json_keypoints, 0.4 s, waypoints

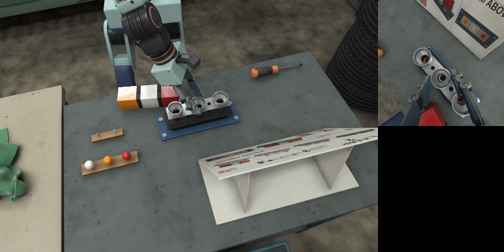R 469 173 111, 13 39 -91, 94 -34 -1, 46. Camera 908 128 720, -50 2 -86, 10 99 -4
{"arm": {"points": [452.7, 125.5, 220.2, 437.8, 183.6, 111.2, 499.8, 161.5, 110.8]}}

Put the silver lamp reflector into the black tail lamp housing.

{"arm": {"points": [452.5, 125.9, 206.3, 442.4, 182.0, 97.1, 495.3, 163.1, 96.9]}}
